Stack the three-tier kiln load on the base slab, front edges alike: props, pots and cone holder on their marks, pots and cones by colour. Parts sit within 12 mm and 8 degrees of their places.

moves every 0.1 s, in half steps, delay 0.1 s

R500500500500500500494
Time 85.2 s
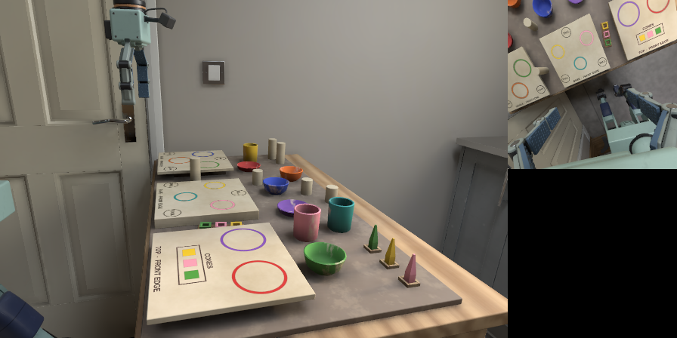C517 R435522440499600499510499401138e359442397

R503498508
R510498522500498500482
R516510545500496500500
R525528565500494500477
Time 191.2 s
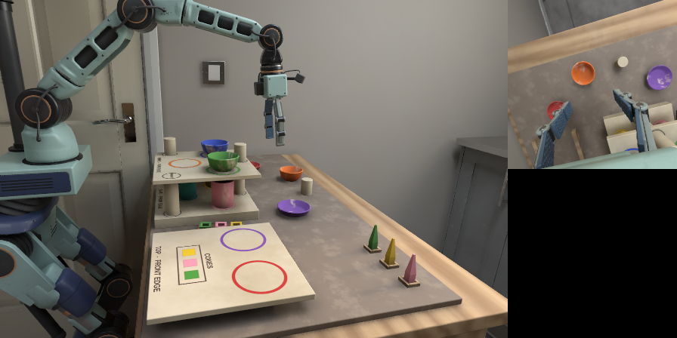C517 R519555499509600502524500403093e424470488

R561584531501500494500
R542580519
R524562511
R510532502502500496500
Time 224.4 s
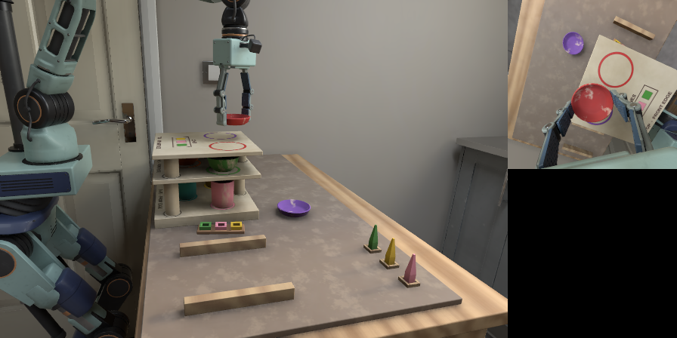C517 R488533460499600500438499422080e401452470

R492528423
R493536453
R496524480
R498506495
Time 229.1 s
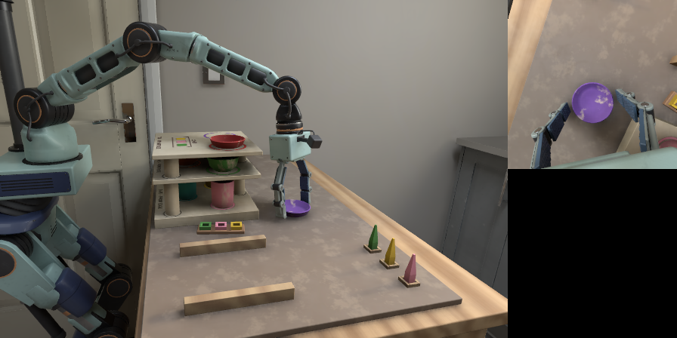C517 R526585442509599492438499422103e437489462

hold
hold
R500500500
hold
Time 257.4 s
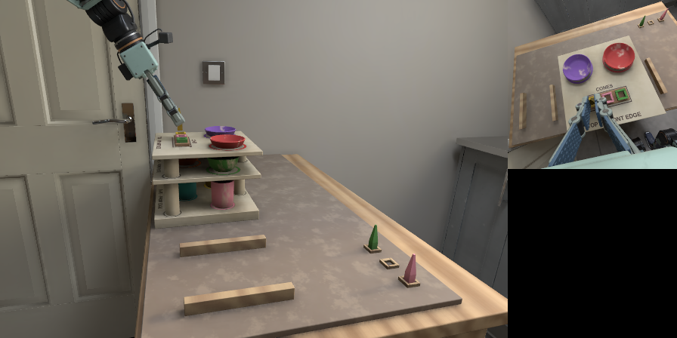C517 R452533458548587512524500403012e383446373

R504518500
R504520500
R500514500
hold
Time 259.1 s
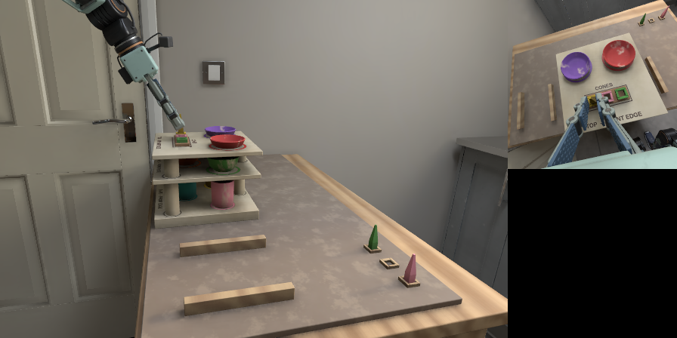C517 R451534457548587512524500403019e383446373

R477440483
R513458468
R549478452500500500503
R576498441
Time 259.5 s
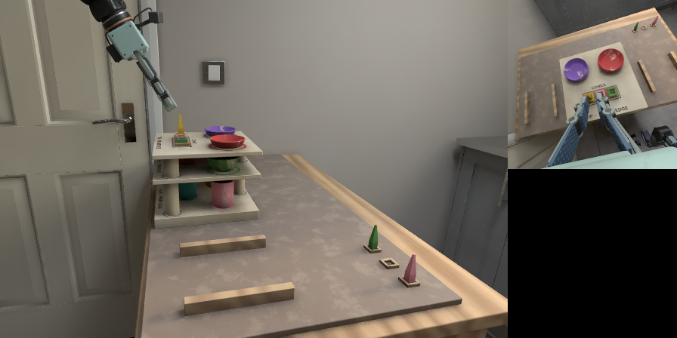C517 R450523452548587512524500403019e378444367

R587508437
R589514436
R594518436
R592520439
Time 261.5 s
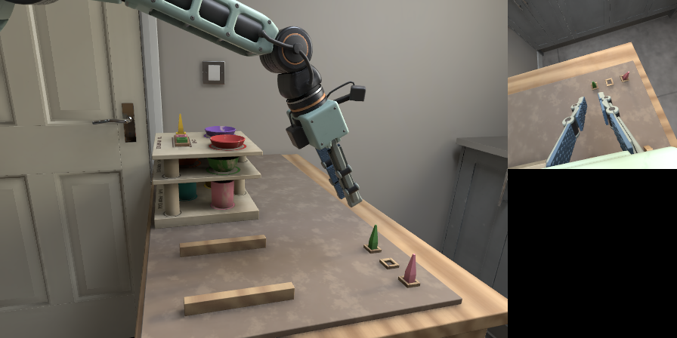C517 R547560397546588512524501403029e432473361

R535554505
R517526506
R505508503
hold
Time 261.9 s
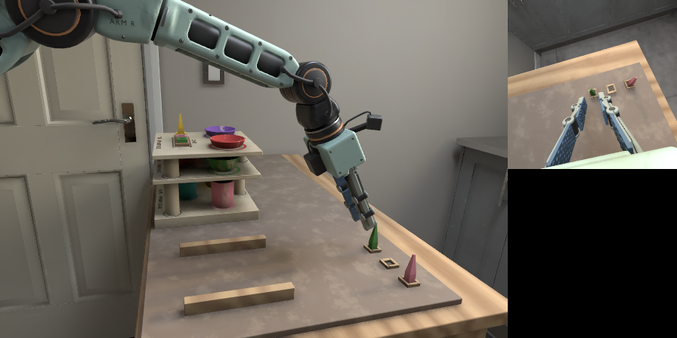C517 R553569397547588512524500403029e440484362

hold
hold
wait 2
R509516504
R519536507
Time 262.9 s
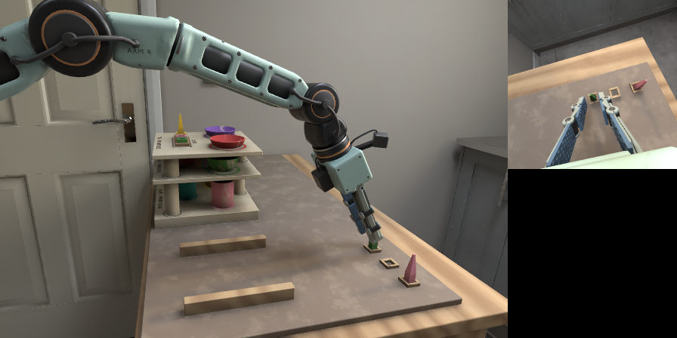C517 R558579399547588512524500403029e445494364

R504508502
hold
hold
R501500498501502498480
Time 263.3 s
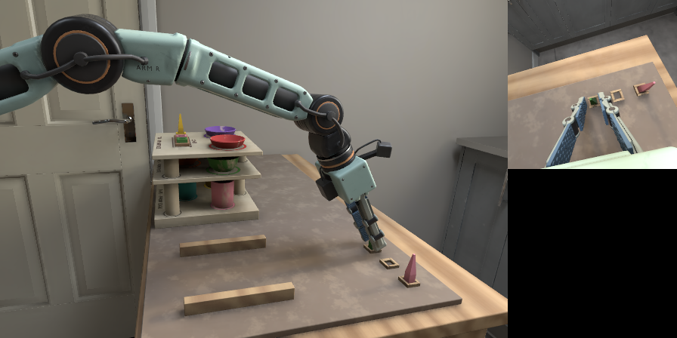C517 R560582399547587512524500403029e446498365

hold
R500500500500500500500
hold
hold
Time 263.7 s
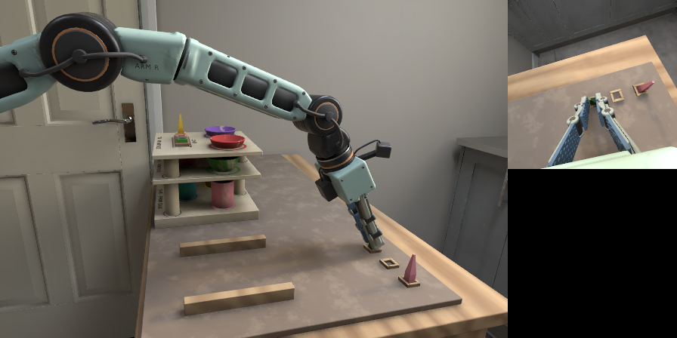C517 R560582399548587512523500403012e446497365

hold
R500500500500500500496
hold
hold
hold
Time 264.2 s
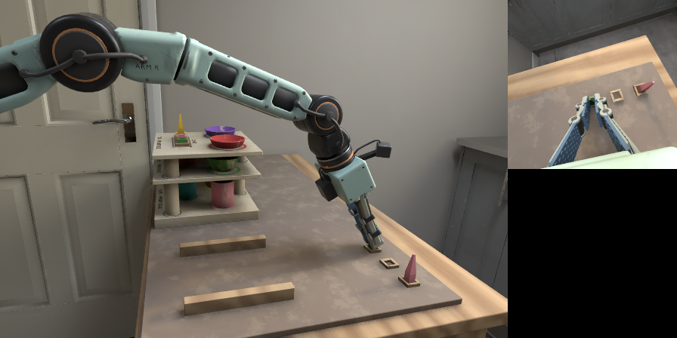C517 R560582399547587512524500403012e446497365

hold
R500482500
R499462502
R491434505
R481420509
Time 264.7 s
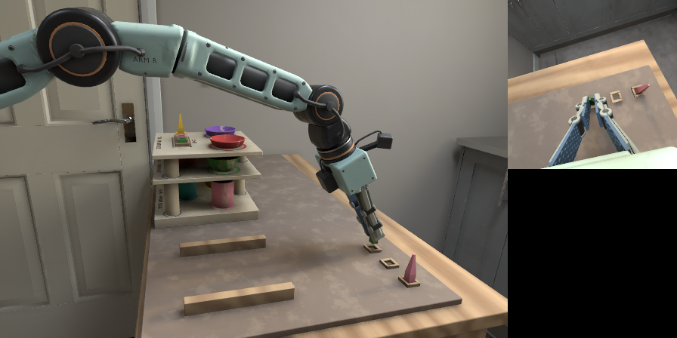C517 R560576399547587512524500403012e445496365

R465410514
R449410520
R435420525
R426430532
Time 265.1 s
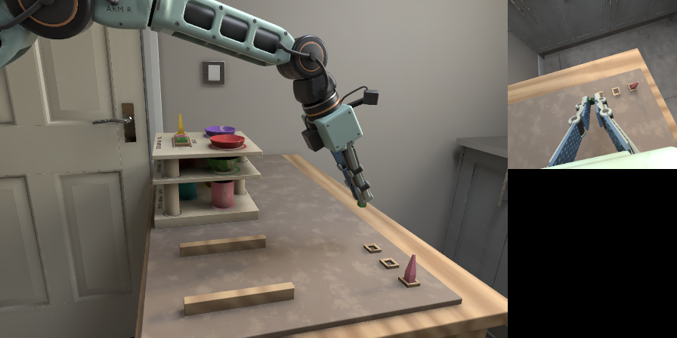C517 R551557403548587512524500403012e438482365

R418438535
R413444535
R411454536
R407458538
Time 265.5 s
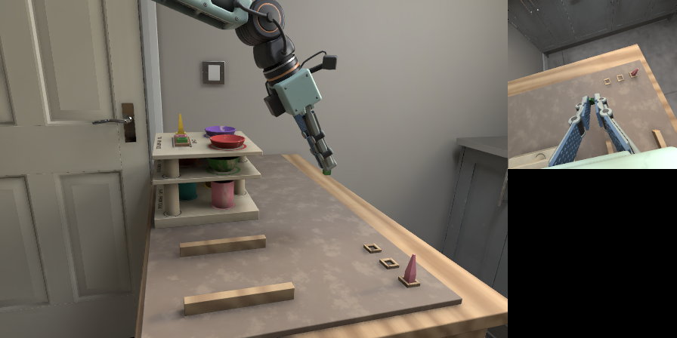C517 R534544410548587512524500403012e423465366

R404464539
R404466539
R402470540
R404474539
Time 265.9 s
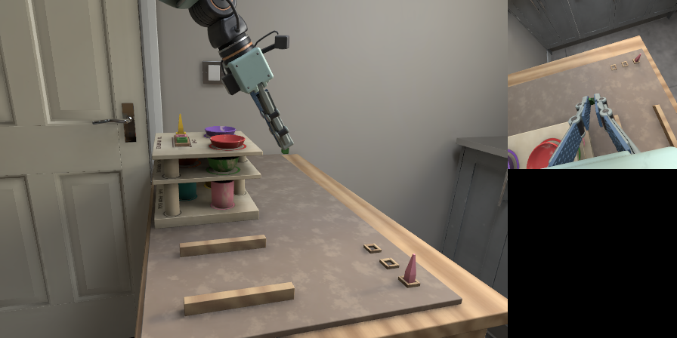C517 R513536419548587512524500403012e407454367

R404476541
R402476540
R402478540
R402482540
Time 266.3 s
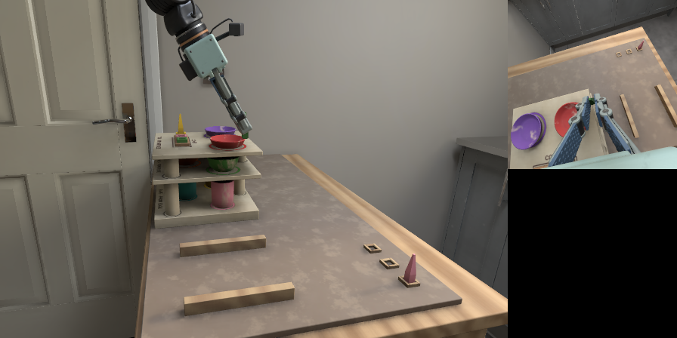C517 R491530427548587512524500403012e392447366

R401486542
R402490540
R403500539
R406510540
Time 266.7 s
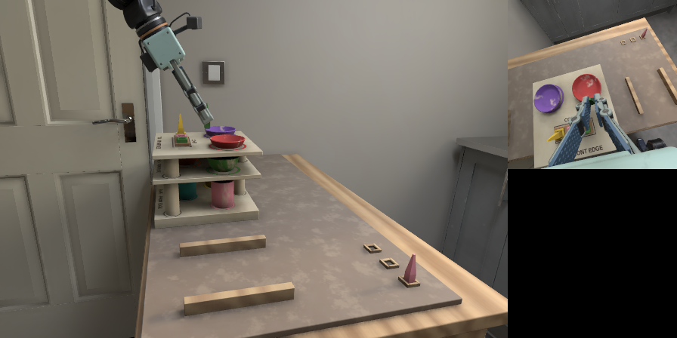C517 R470527436548587512524500403012e381444364

R431526530
R459536516
R484526506501498503500
hold
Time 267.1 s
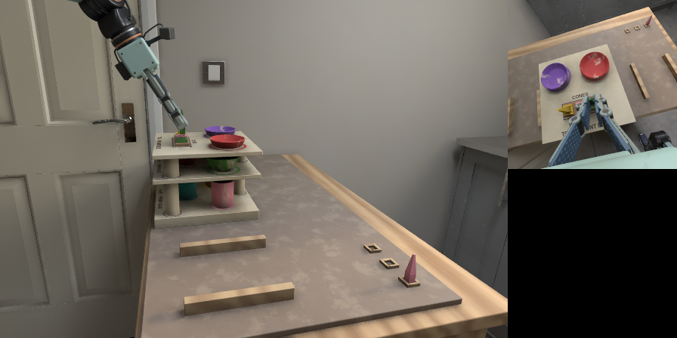C517 R457533441548587511524500403012e377443364

R500500500
hold
hold
hold
R500510500
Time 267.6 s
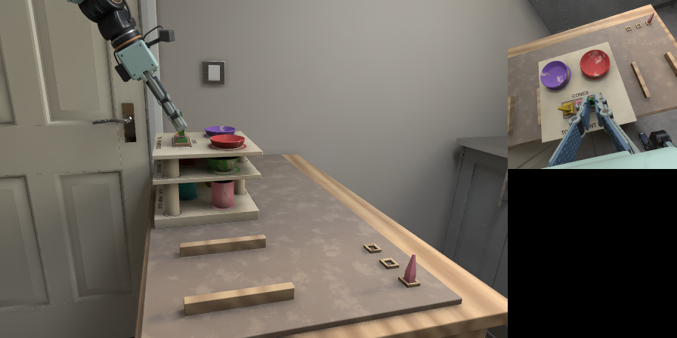C517 R457533441547587512524500403012e377443364

R501518498501502498500
R501518498
R498512499500500500500
R500508500
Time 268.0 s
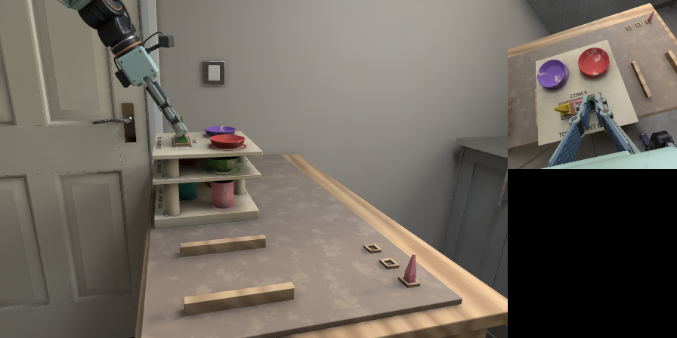C517 R457536441548587512523500403012e377443364

hold
R500500500
hold
R500500500500500500510
R500500500500500500507
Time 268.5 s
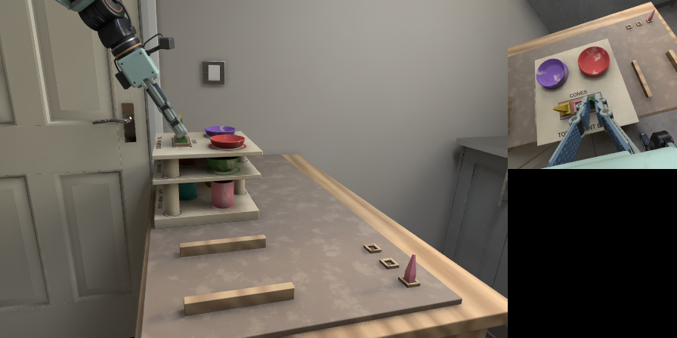C517 R457537441548587512524500403012e378443365

hold
hold
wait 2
R488478497
R477456493
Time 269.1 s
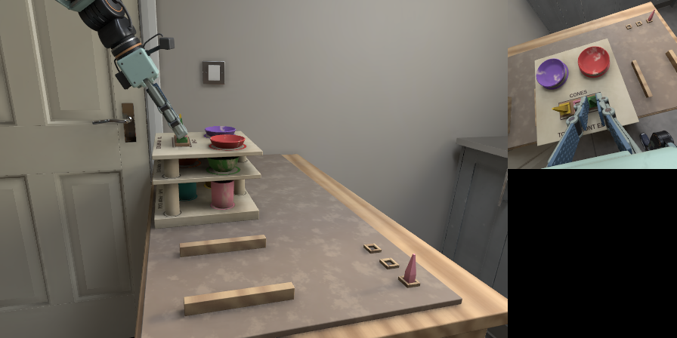C517 R457537441548587512524500403019e378443365

R468444492
R475448488
R502460472
R534474456500500500503
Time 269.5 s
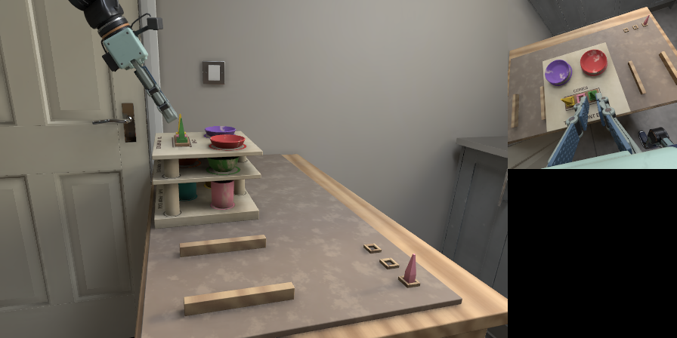C517 R451525439548587512524500403019e371441358

R561486440
R573494433
R580498427
R582498428
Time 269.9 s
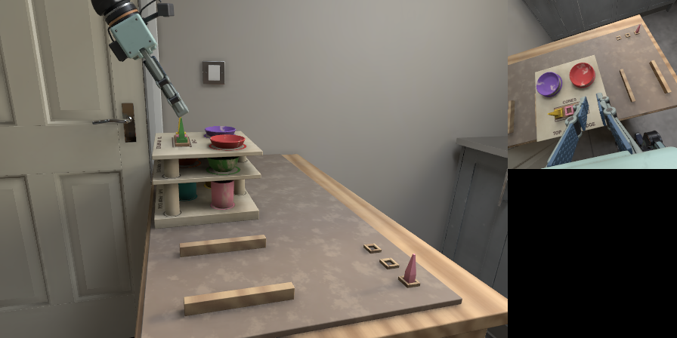C517 R462523428548587512524501403022e371441355

R582498428
R581498430498500499503
R579500431
R581500430500500500503
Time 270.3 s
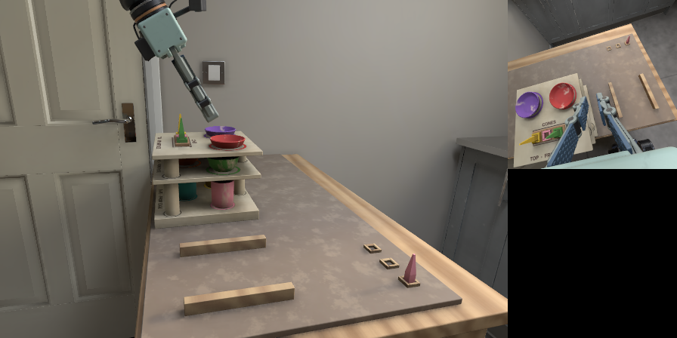C517 R480522412547587512524500403022e375441355

R581500430
R580500432
R583506431
R581512434
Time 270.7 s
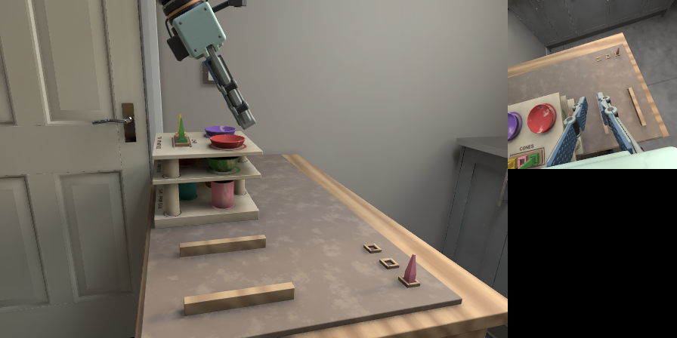C517 R497522397547588512524501403025e384443357

R585518436499502497503
R585524440e570526493
R584534448
R585540451
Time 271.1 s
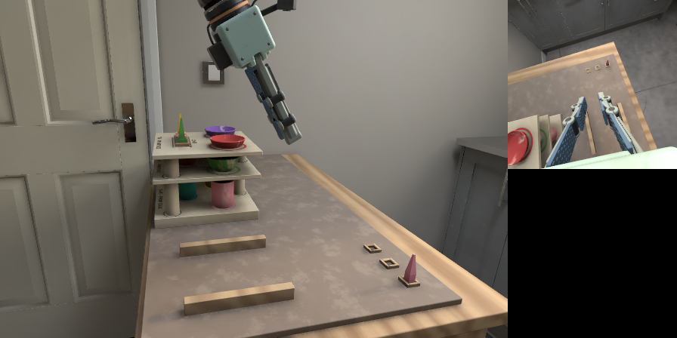C517 R516526383547587512524501403028e398448357

R583548459
R581556463
R580566471
R575570480499500497503
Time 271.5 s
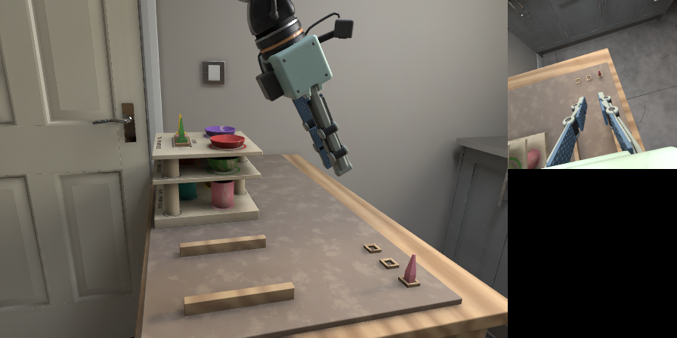C517 R534537373547588512524501403028e415457355

R572576487498500499503
R570580493
R564584499501500498500
R558584503
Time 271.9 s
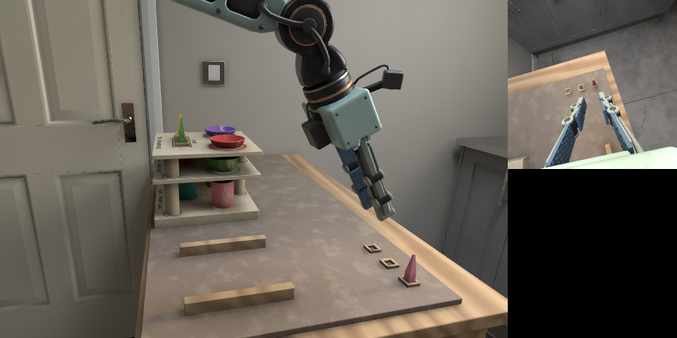C517 R550553370546588512524500403031e431472354

R545572508
R531552510
R515524507
hold
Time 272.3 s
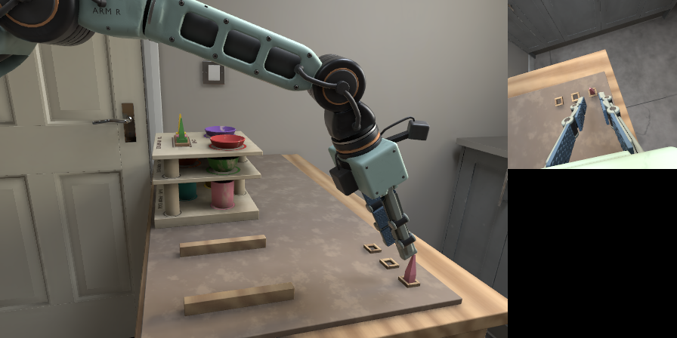C517 R559568370547588512524501403031e441485354

hold
hold
hold
hold
hold
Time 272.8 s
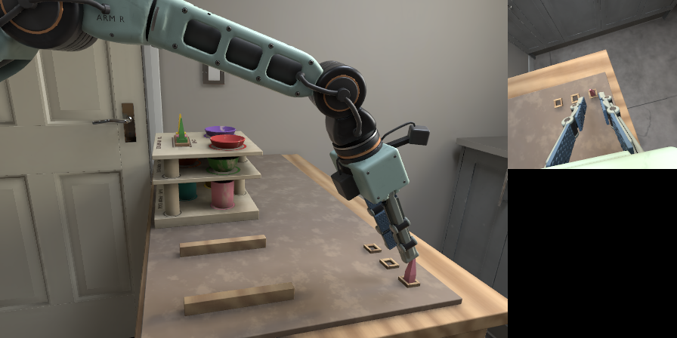C517 R560569370547587512524501403031e442486355

R509518504
R521536507
R529552509
R530552507
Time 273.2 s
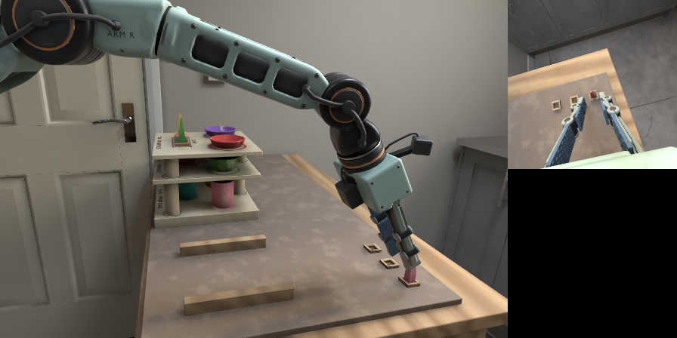C517 R563575372547587512524501403031e444490355

R522540504
R513524501
R504506500
hold
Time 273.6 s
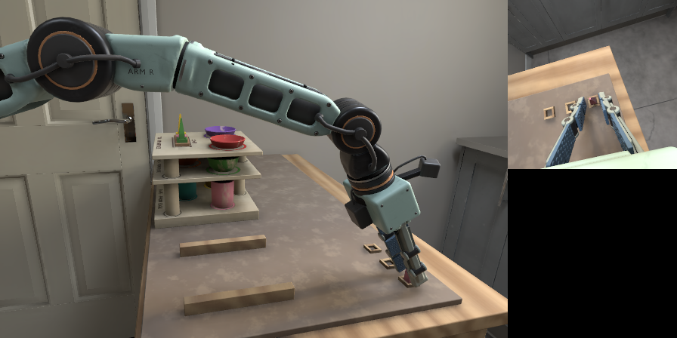C517 R567582372547587512524501403031e448500356

hold
R500500500500500500478
hold
hold
hold
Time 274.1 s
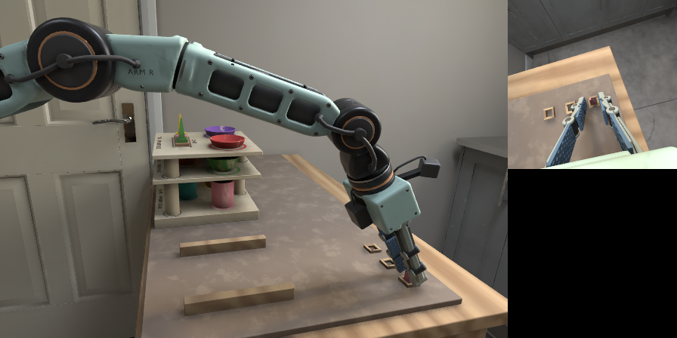C517 R567582372547587512524501403024e448501356

hold
hold
R500500500500500500496
hold
hold
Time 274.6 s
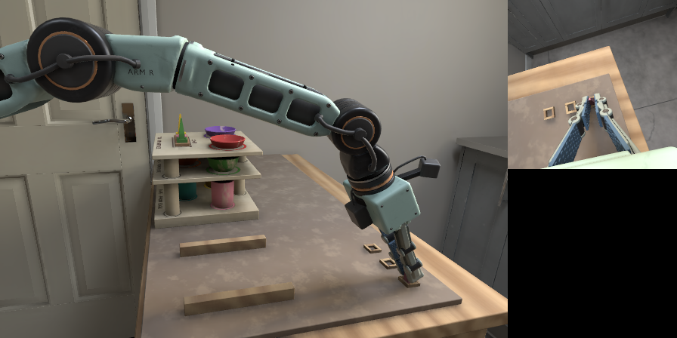C517 R567582372547587512524501403012e448501356

hold
hold
R500484500
R500464500
R494440504
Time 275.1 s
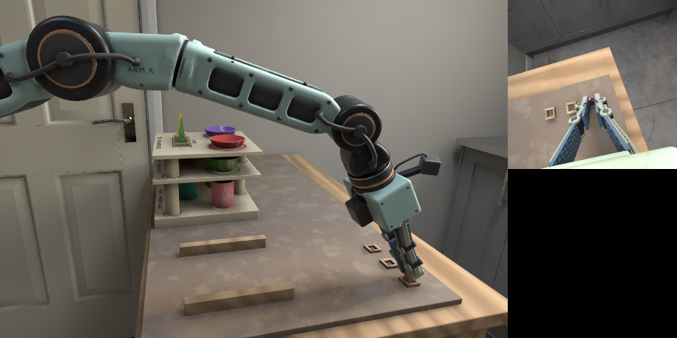C517 R567580372547587512524501403012e448500356

R486428511
R461428526
R436436543
R421446556
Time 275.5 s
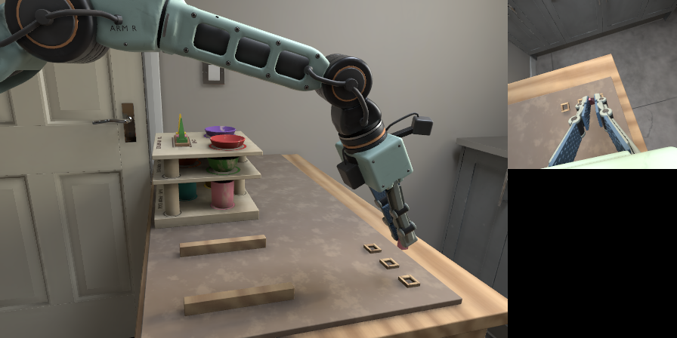C517 R561565376548587512524501403012e443490357

R416454558
R415462560
R416462558
R416462558
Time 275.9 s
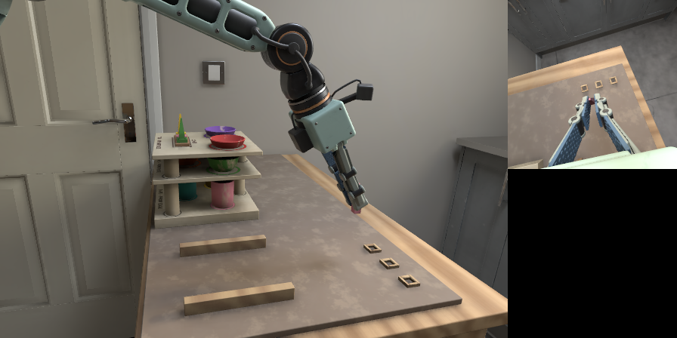C517 R543555389548587512524500403012e429470363

R416462558
R416460558
R415460560
R416462558
